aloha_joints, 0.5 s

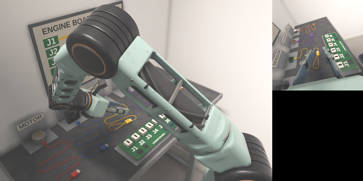R joints -20 43 -27 103 -40 58 -50, 469 -217 126, -20 -76 -62, -97 25 0, 40. Torso joints 326. Camera 68 354 694, 41 -71 -57, -87 -49 -1
[-0.346, 0.743, -0.463, 1.803, -0.694, 1.004, -0.871, 0.29, 0.326]

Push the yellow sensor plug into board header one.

[-0.339, 0.946, -0.450, 1.684, -0.682, 0.998, -0.799, 0.29, 0.326]
